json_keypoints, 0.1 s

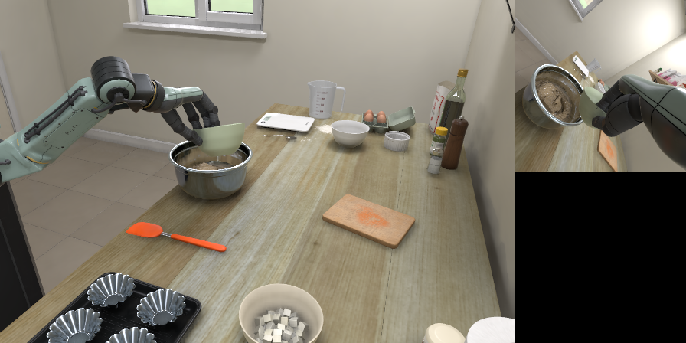R 403 292 1002, 35 30 -89, 5 94 34, 0, tips 21 45 148, 29 62 150, 5 61 150, -15 70 145. Camera 842 -465 1355, -32 83 -46, 93 37 2
{"arm": {"points": [360.9, 255.7, 1108.3, 402.9, 282.1, 998.6, 404.0, 300.9, 1005.4], "thumb": [20.5, 45.0, 148.0], "index": [28.6, 61.7, 149.9], "middle": [4.8, 61.2, 149.5], "ring": [-15.4, 70.2, 145.4]}}

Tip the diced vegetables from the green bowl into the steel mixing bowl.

{"arm": {"points": [357.0, 259.0, 1106.6, 403.9, 281.4, 998.0, 404.5, 300.6, 1004.1], "thumb": [21.8, 77.1, 133.9], "index": [25.3, 39.7, 139.0], "middle": [5.7, 52.8, 145.1], "ring": [-15.4, 65.2, 143.4]}}
